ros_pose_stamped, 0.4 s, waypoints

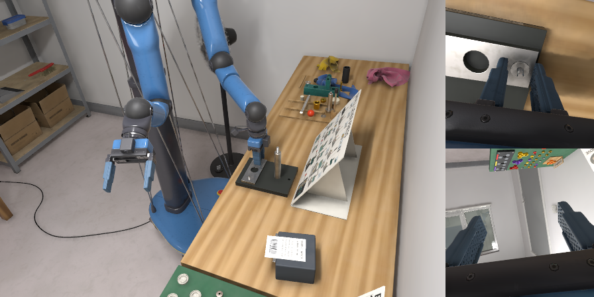R 279 -656 1138, 31 -85 -42, 94 34 0, 94. L 426 -106 820, 2 1 -100, 0 100 1, 32. Base. Camera 802 -1102 1717, -37 70 -61, 91 40 -10
right_pose: {position: {x: 0.2792, y: -0.6557, z: 1.1377}, orientation: {x: 0.484, y: 0.691, z: -0.307, w: 0.440}}
right_gripper: {position: 0.0940}
left_pose: {position: {x: 0.4255, y: -0.1055, z: 0.8205}, orientation: {x: 0.002, y: 1.000, z: 0.004, w: 0.010}}
left_gripper: {position: 0.0320}
base: {forward: 0.0000, left: 0.0000, turn_left: 0.000}

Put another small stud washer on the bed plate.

left_pose: {position: {x: 0.4307, y: -0.0946, z: 0.8536}, orientation: {x: 0.002, y: 1.000, z: 0.005, w: 0.010}}
base: {forward: 0.0002, left: 0.0001, turn_left: 0.000}
